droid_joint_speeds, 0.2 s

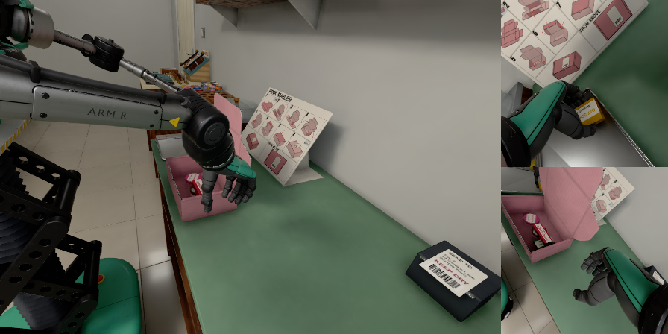R joints 113 84 -126 107 101 -42 -12, 445 -334 166, -12 8 -99, 87 49 -7, 43, tips 15 18 125, 21 76 125, 4 76 125, -12 77 122, -27 78 109. L joints 71 35 -96 62 63 -30 31, 635 204 23, 0 -2 -100, -98 22 -1, 47, tips 15 -13 125, 21 -75 125, 4 -75 126, -12 -75 122, -28 -78 109. Torso joints 316. Base. Camera 312 -688 457, 43 76 -49, 89 -44 9

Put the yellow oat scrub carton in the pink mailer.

[0.00, -0.01, 0.00, -0.01, 0.01, 0.00, 0.00, 0.55, 0.000, 0.000, 0.000, 0.000, 0.000, 0.000, 0.000, 0.000, 0.000, 0.000, 0.000, 0.000, 0.000, 0.000, 0.000, -0.01, -0.01, 0.00, -0.02, 0.02, 0.01, -0.02, 0.66, 0.002, 0.019, -0.002, 0.002, -0.012, 0.003, 0.000, -0.031, -0.004, 0.000, -0.012, 0.001, 0.001, 0.012, 0.000, 0.000, 0.000, 0.000, 0.00]
